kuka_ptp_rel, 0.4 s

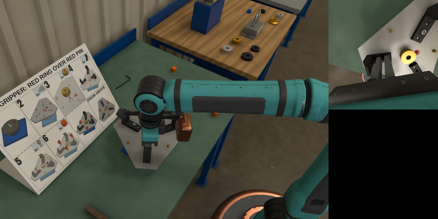R joints -46 -4 106 0 78 168, 446 395 96, 0 0 -100, 85 -53 0, 9. Base. Camera 4 715 832, 54 -45 -72, -57 -82 8

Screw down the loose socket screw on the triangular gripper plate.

PTP_REL {A1 -0.04, A2 0.01, A3 0.00, A4 -0.06, A5 0.01, A6 0.19}
GRIP(18.8)
